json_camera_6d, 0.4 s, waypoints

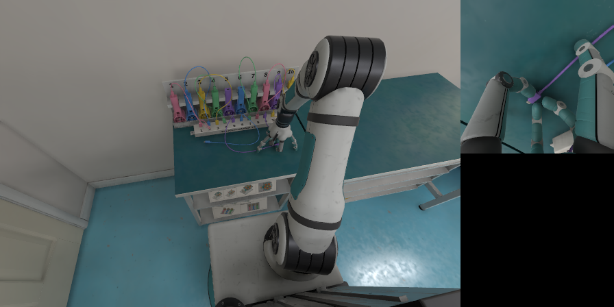R 223 -43 934, 1 57 82, -7 -82 57, 19, tips 0 -18 132, 93 -30 143, 10 13 132, -11 14 132, -90 -30 145. Base. Head -10 56. Camera 756, 0 -56 -83
{"arm": {"position": [0.223, -0.043, 0.934], "rotation": [-0.998, 0.061, -0.030, -0.067, -0.818, 0.571], "gripper": 0.019, "thumb": [0.000, -0.018, 0.132], "index": [0.093, -0.030, 0.143], "middle": [0.010, 0.013, 0.132], "ring": [-0.011, 0.014, 0.132], "little": [-0.090, -0.030, 0.145]}, "base": [0.000, 0.000, 0.000], "head": [-0.172, 0.973]}

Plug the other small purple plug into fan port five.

{"arm": {"position": [0.225, -0.047, 0.932], "rotation": [-0.978, 0.169, -0.120, -0.207, -0.806, 0.554], "gripper": 0.019, "thumb": [0.000, -0.018, 0.132], "index": [0.088, -0.028, 0.145], "middle": [0.010, 0.013, 0.132], "ring": [-0.011, 0.014, 0.132], "little": [-0.091, -0.029, 0.145]}, "base": [0.000, 0.000, 0.000], "head": [-0.172, 0.973]}
